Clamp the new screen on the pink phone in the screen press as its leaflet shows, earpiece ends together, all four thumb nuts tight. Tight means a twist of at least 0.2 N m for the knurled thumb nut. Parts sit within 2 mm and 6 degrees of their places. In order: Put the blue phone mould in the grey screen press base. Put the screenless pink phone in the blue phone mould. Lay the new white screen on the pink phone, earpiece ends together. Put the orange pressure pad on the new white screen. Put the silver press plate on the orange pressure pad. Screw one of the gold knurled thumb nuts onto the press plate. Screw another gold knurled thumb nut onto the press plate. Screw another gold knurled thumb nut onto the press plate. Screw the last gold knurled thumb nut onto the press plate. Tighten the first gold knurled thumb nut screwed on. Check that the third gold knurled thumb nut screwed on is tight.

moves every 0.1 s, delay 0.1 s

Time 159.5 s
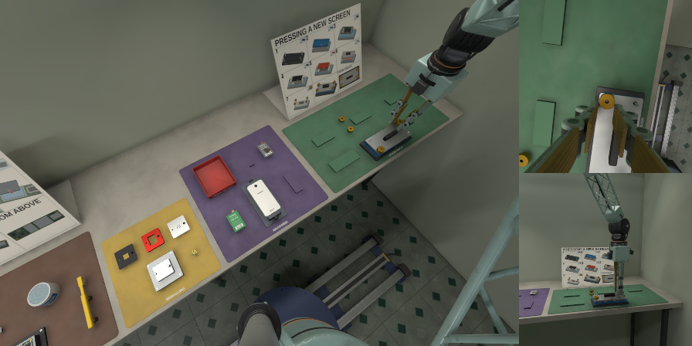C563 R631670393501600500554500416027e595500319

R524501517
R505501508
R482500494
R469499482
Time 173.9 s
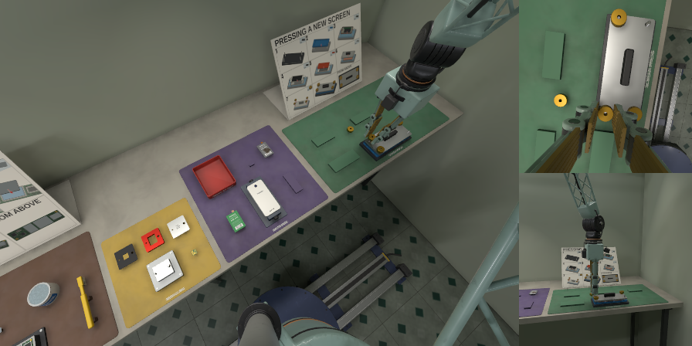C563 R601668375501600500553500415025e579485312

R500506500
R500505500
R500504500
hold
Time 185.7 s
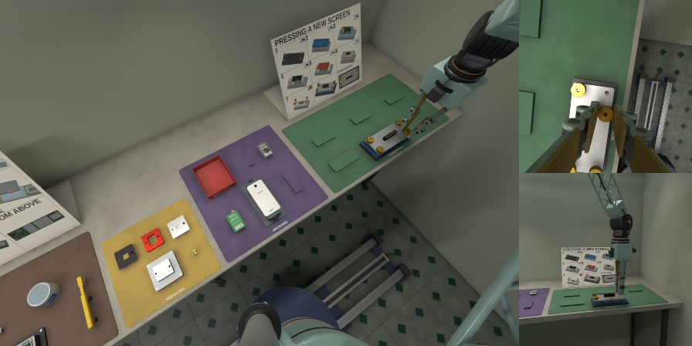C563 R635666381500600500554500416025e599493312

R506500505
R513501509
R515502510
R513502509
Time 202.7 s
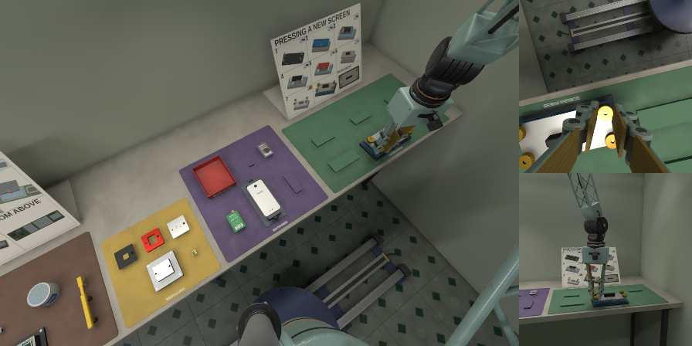C563 R608670364500600500402500481024e585484309

hold
hold
R500498500
R500492500
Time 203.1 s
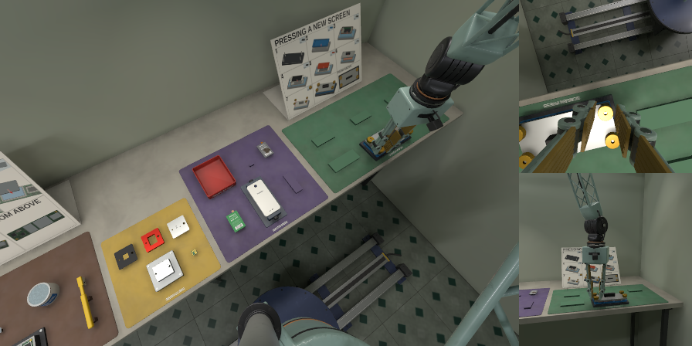C563 R608670364500600500402500481034e585484309

R500486501500497500500
R498488503500487500500
R497494505500476500500
R496499506500470500500
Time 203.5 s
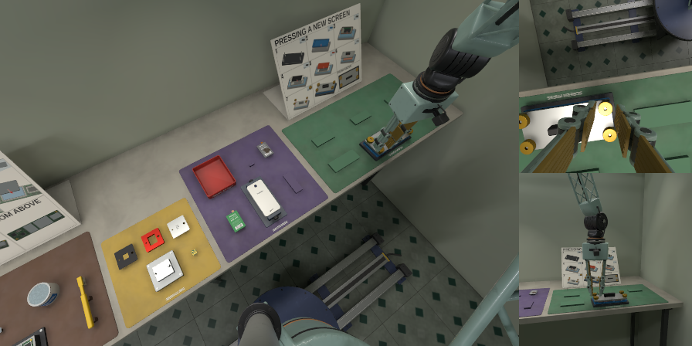C563 R608666365500600501405500468034e584481306

R496500505500468500500
R496500506500467500500
R496500506500468500500
R496500506500468500500
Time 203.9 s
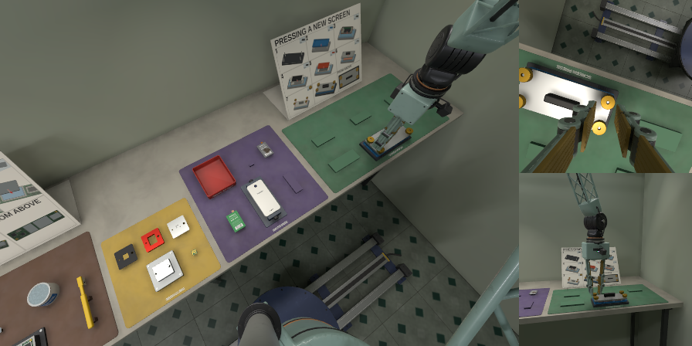C563 R606665368500600500431500427034e583482307

R496500507500467500500
R496500507500467500500
R496500506500468500500
R496501505500468500500
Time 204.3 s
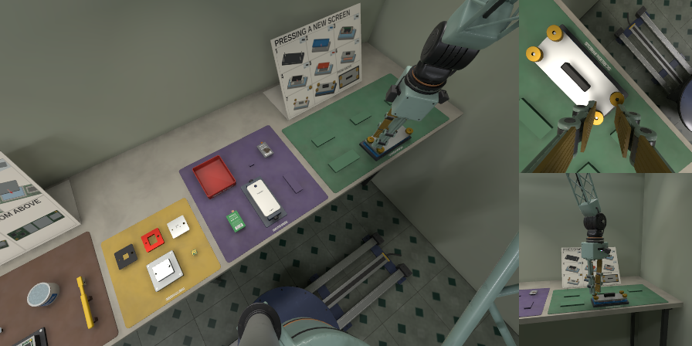C563 R604665370500600500474500403034e582483309

R495500506500468500500
R495500506500467500500
R496500506500467500500
R497501506500469500500
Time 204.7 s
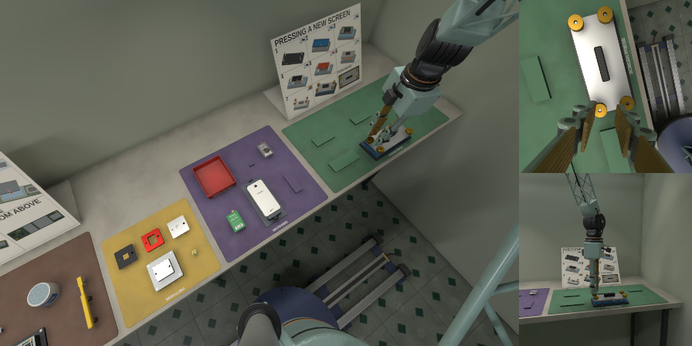C563 R602665373500600500524500403034e580483310

R497503506500473500503
R498509503501483500500
R499515501
R500511500
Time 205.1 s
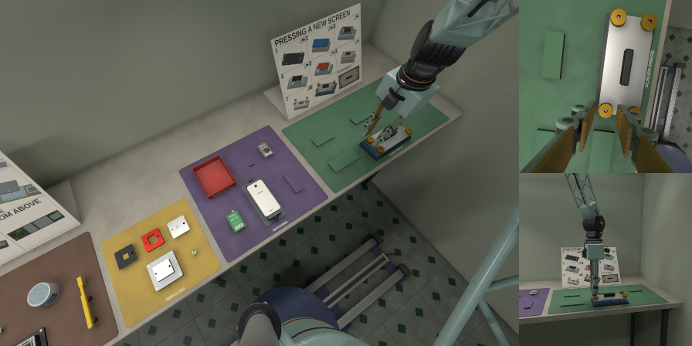C563 R601668375500600500554500416037e579485312

R500504500
R500499499500500500500
hold
R500500500
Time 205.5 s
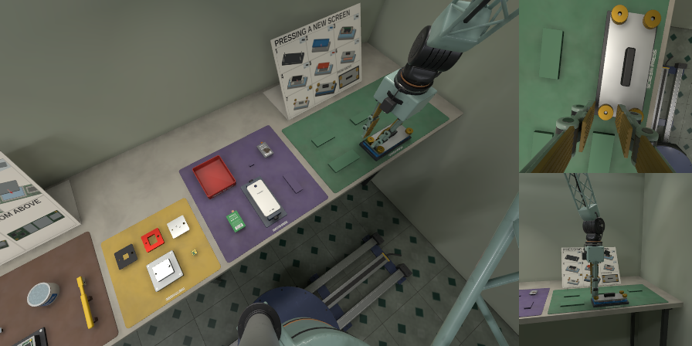C563 R601670375500600500554500416037e580487313

hold
hold
hold
R501500500500500500480
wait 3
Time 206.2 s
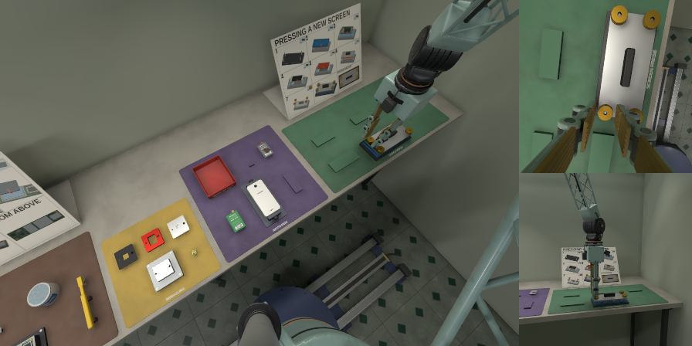C563 R601670375500600500554500416028e580487314

R500500500500503500500
R500500500500516500500
R500500500500530500500
R500500500500536500500
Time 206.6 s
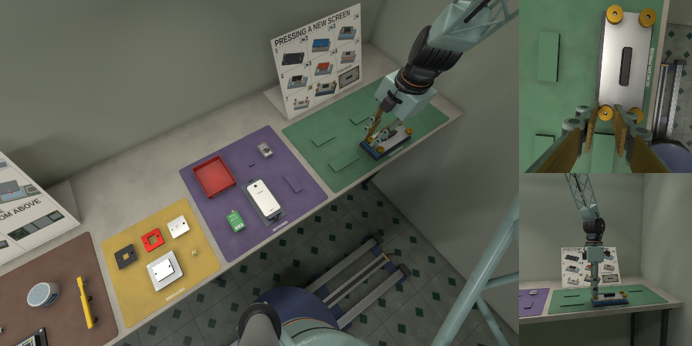C563 R601670375500600500545500411025e580487314

R500500500500538500500
R500500500500538500500
R500500500500537500500
R500500500500537500500
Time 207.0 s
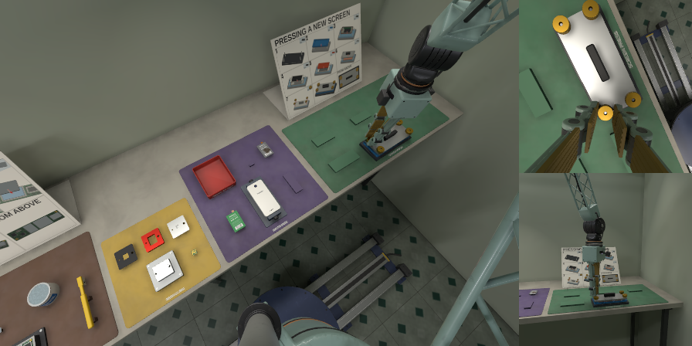C563 R601670375500600500491500400025e580487314

R500500500501538500500
R500500500501538500500
R500500500500537500500
R500500500499537501500
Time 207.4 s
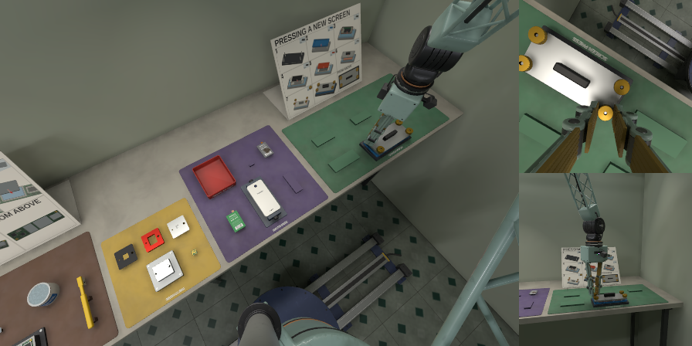C563 R601670375500600501439501421025e580487313

R500500500499535500500
R500500500501522500500
hold
R500500500500501500500
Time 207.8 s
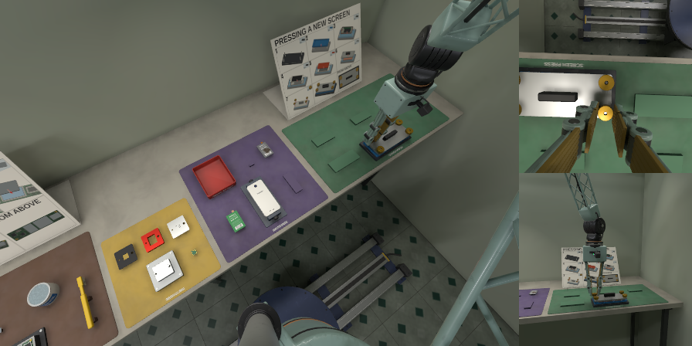C563 R602670375500600500410500457025e580487314

hold
hold
R500500500501500501514
R500500500500500501509
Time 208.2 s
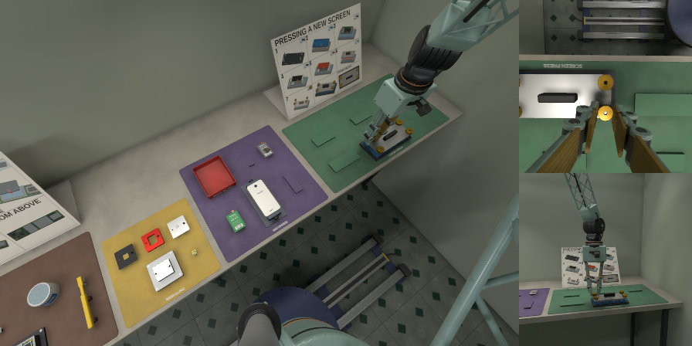C563 R601670375500600500409500458024e580487314

R500500500500500500500
hold
R500499500
R500493500
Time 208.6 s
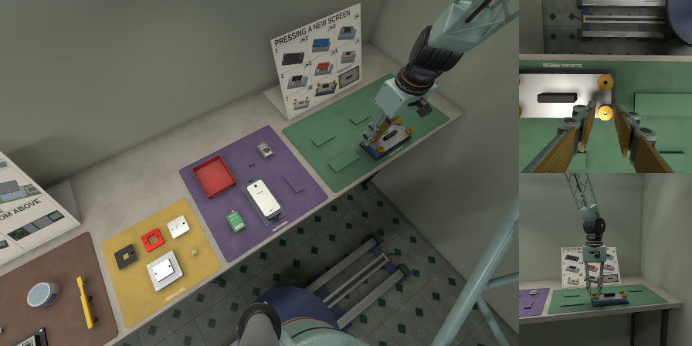C563 R601670375500600500409500458034e580487314

R501484500500500500508
R503471500
R505462502499500500528
R509458503
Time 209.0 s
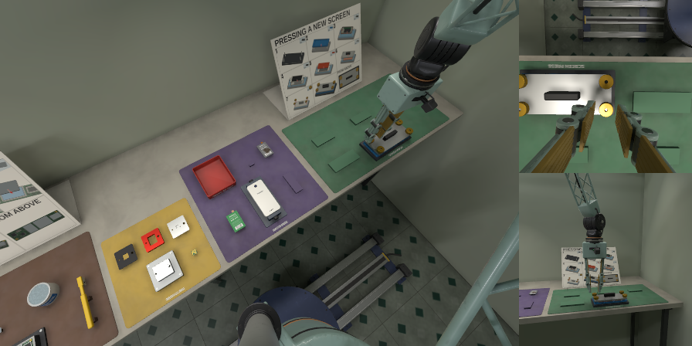C563 R602663375500600501409500458041e579483310

R513461504499500500519
R512470503
R508481502
R504492502500500500500
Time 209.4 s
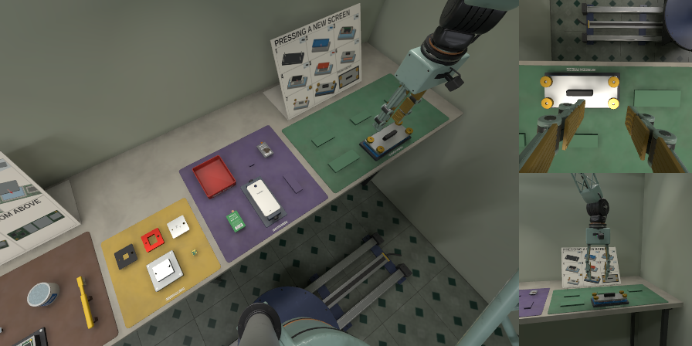C562 R606647376500600500409500458070e579475302

hold
R500500500
hold
hold
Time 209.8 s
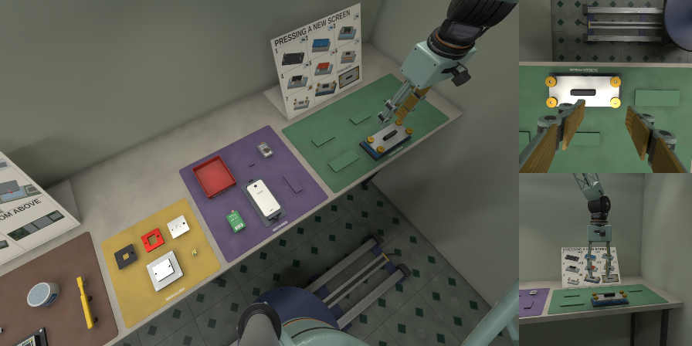C563 R607645376500600500409500458070e579474301

hold
hold
hold
hold
